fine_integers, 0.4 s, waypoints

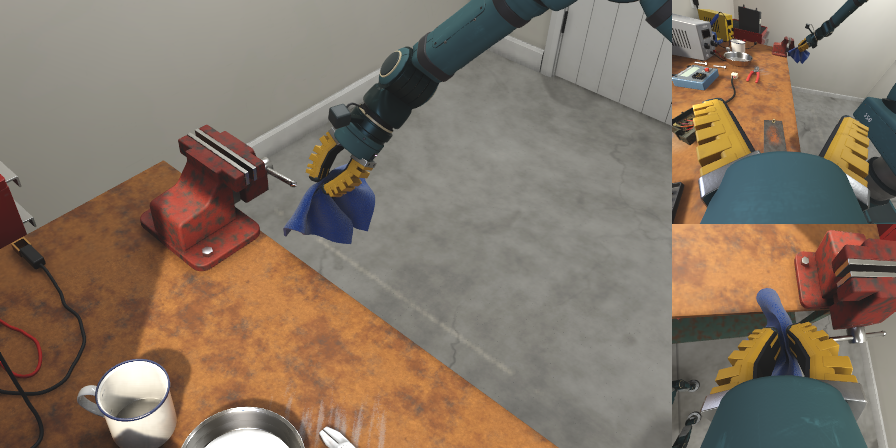R 359 -756 1008, 64 -24 -73, 0 -95 31, 9. L 519 73 1089, -5 -99 -11, -100 4 5, 87. Camera 981 -99 1756, -51 -53 -68, -71 71 -1
35923,-75602,100751,26689,1492,9754,871,51866,7330,108923,12775,-12826,10866,8696

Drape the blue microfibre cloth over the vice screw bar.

35663,-80738,100213,26448,1677,9599,826,51912,7297,108895,12779,-12824,10861,8702
